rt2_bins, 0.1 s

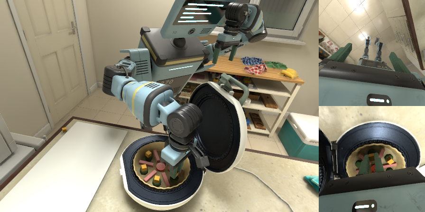R 640 -372 92, 1 0 -100, 26 -97 0, 15. L 352 100 311, 0 0 -100, 0 -100 0, 110. Base. Camera 896 -635 571, -69 48 -55, 53 84 7

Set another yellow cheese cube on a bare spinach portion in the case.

0 128 128 126 128 128 128 223 128 128 128 128 128 128 0 128 128 128
